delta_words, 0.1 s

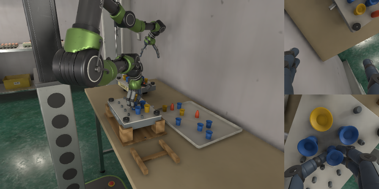R -36 413 855, -9 99 -6, -50 -10 -86, 12, tips 0 -13 141, 12 17 146, -12 15 145. L 61 294 1526, 0 100 0, -98 -1 18, 126, tips 0 75 145, 12 -74 147, -12 -74 147. Base. Camera 535, 0 38 92, 100 -1 0

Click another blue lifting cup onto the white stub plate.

R left 1 down 9 near 1 tipaway 0 close 12t500532481i500468484m500470485 L down 1 away 1 tipaway 0 B500500500
